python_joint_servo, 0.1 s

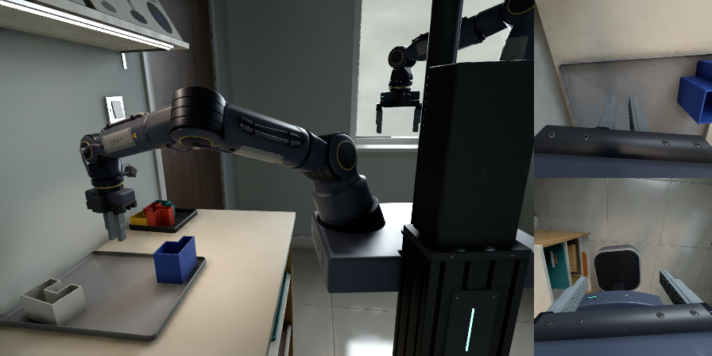R joints -28 14 5 102 -18 76 39, 367 -84 299, 0 0 -100, 0 -100 0, 110. L joints -50 -54 -99 70 -63 77 -79, 35 734 97, 0 0 -100, -31 -95 0, 17. Torso joints 524. Base. Camera -675 339 431, 96 2 -27, 1 -100 -3
right.servo_j([-0.487, 0.246, 0.089, 1.776, -0.322, 1.331, 0.686])
right.gripper.move(0.110)
left.servo_j([-0.876, -0.939, -1.734, 1.218, -1.095, 1.340, -1.373])
left.gripper.move(0.017)
torso.move(0.524)
base.move(0.000, 0.000, 0.000)

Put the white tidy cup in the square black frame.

left.servo_j([-0.798, -0.969, -1.720, 1.161, -1.090, 1.355, -1.518])
